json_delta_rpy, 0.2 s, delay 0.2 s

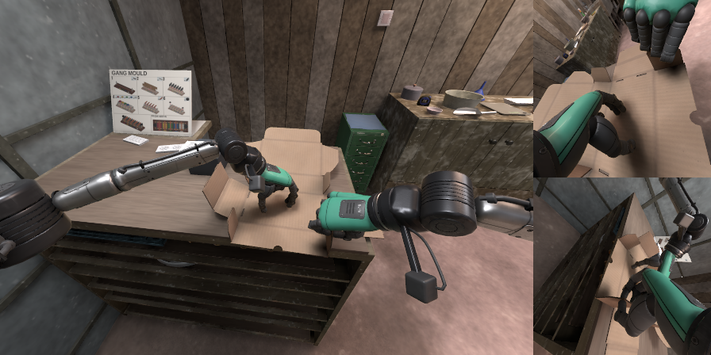R 412 -98 57, 34 -5 -94, 23 97 3, 0, tips 18 38 104, 20 54 105, 7 45 65, -10 42 58, -22 41 53. L 510 23 30, 0 3 -100, -46 89 3, 56, tips 15 -11 124, 24 -81 125, 6 -83 125, -10 -40 66, -21 -39 60. Base. Head 6 32. Camera 144 9 421, 77 8 -63, 10 -100 -1

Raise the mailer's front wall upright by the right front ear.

{"right": {"thumb": {"thumb_x": 0.6, "thumb_y": 10.1, "thumb_z": -5.5}, "index": {"index_x": 1.4, "index_y": -8.5, "index_z": -4.8}, "middle": {"middle_x": 0.1, "middle_y": -0.3, "middle_z": -4.2}, "ring": {"ring_x": 0.1, "ring_y": 0.5, "ring_z": -3.2}, "little": {"little_x": -0.2, "little_y": -0.1, "little_z": -3.6}}, "left": {"grip": 0.64, "index": {"index_x": 0.0, "index_y": -0.1, "index_z": 0.9}, "middle": {"middle_x": -0.2, "middle_y": 1.0, "middle_z": 0.1}}}
